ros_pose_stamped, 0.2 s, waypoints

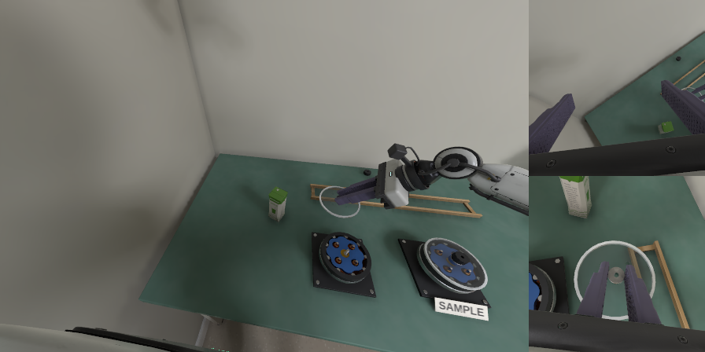R 528 -167 91, 21 59 -78, 95 -33 1, 24. L 587 183 602, 57 -31 -76, -48 -88 0, 128. Base. Camera 151 13 517, 71 11 -70, 16 -99 0
right_pose: {position: {x: 0.5281, y: -0.1674, z: 0.0914}, orientation: {x: -0.766, y: -0.550, z: -0.274, w: 0.188}}
right_gripper: {position: 0.0236}
left_pose: {position: {x: 0.5866, y: 0.1832, z: 0.6020}, orientation: {x: 0.909, y: -0.231, z: 0.337, w: 0.086}}
left_gripper: {position: 0.1280}
base: {forward: 0.0000, left: 0.0000, turn_left: 0.000}

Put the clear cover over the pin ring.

right_pose: {position: {x: 0.4780, y: -0.1676, z: 0.1084}, orientation: {x: -0.752, y: -0.568, z: -0.267, w: 0.200}}
right_gripper: {position: 0.0136}
left_pose: {position: {x: 0.5865, y: 0.1834, z: 0.6020}, orientation: {x: 0.909, y: -0.231, z: 0.337, w: 0.086}}
base: {forward: -0.0001, left: 0.0000, turn_left: 0.000}
